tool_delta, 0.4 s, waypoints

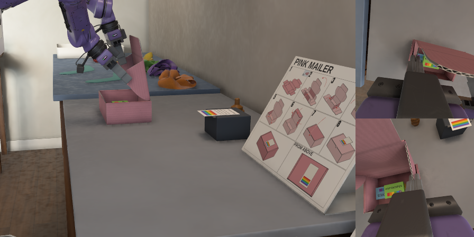R -171 246 1541, 68 72 16, 23 1 -97, 2. L -211 213 1753, 31 95 10, 32 0 -95, 2. Base. Camera 401, 0 24 97, 100 -1 0

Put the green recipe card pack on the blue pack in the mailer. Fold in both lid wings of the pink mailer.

R460499509500542505498 L455500517498541496498 B500500500
